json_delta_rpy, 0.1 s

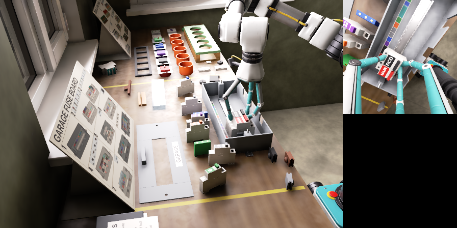R 506 -59 65, 2 1 -100, -100 0 -2, 29, tips 0 -50 200, 6 3 198, -5 3 198. Base. Camera 821 768 666, -7 -83 -56, -99 12 -6

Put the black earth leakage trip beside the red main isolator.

{"arm": {"position": {"x": 0.0, "y": -0.1, "z": 5.8}, "grip": 0.08}, "base": {"forward": -0.4, "left": 0.0, "turn_left": 0.0}}
